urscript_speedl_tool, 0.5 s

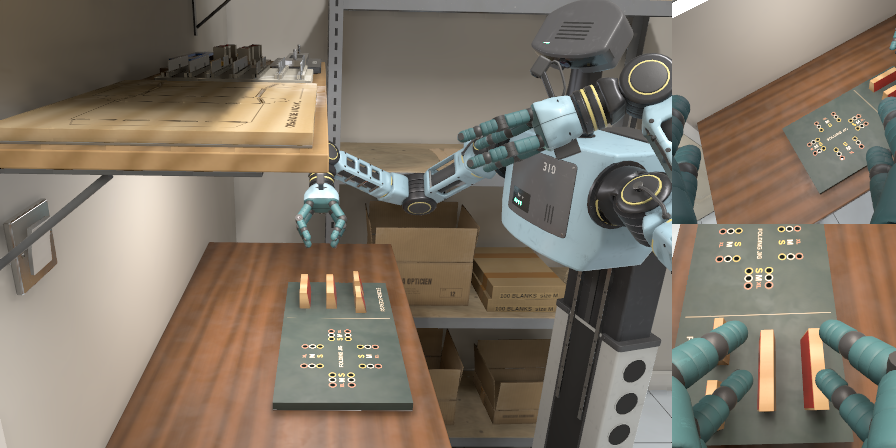R -25 475 1183, 1 68 -74, -100 2 0, 43, tips 19 -30 131, 19 30 131, -19 30 131, -19 -30 131. L 209 177 784, -85 45 26, 41 26 88, 112, tips 19 66 131, 19 -66 131, -19 -66 131, -19 66 131. Base. Camera 635, 1 35 94, 100 -2 0

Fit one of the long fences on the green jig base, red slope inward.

speedl(in_tool([-0.089, 0.055, 0.042, 0.01, -0.04, -0.04]), a=5) # right
rq_move(155) # right
set_thumb([0.000, 0.000, 0.000]) # right
set_index([0.000, 0.000, 0.000]) # right
set_middle([0.000, 0.000, 0.000]) # right
set_ring([0.000, 0.000, 0.000]) # right
speedl(in_tool([0.000, 0.000, 0.000, 0.00, 0.00, 0.00]), a=5) # left
rq_move(0) # left
set_thumb([0.000, 0.000, 0.000]) # left
set_index([0.000, 0.000, 0.000]) # left
set_middle([0.000, 0.000, 0.000]) # left
set_ring([0.000, 0.000, 0.000]) # left
set_base([0.000, 0.000, 0.000])
